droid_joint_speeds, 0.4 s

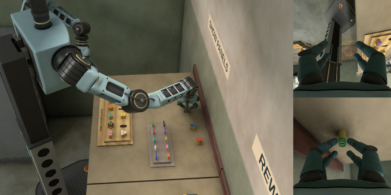R joints 42 24 -35 49 -123 61 46, 621 -241 41, 29 31 -91, -72 69 0, 22, tips 19 -18 131, 19 20 131, -19 20 131, -19 -20 131. L joints 61 78 -97 136 -94 65 9, 230 188 134, -30 -31 -90, 72 -70 0, 64, tips 18 40 131, 19 -40 131, -19 -40 131, -19 40 131. Torso joints 851. Base. Camera -209 -1192 1255, 38 62 -68, 85 -53 -1

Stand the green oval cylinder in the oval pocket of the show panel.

[0.01, -0.01, 0.00, -0.02, 0.00, -0.01, -0.01, 1.00, 0.000, 0.034, -0.019, 0.000, -0.051, -0.029, 0.000, -0.052, -0.028, 0.000, 0.050, -0.028, 0.00, 0.00, 0.00, 0.00, 0.00, 0.00, 0.00, 0.42, 0.000, 0.000, 0.000, 0.000, 0.000, 0.000, 0.000, 0.000, 0.000, 0.000, 0.000, 0.000, 0.000, 0.000, 0.000, 0.000]
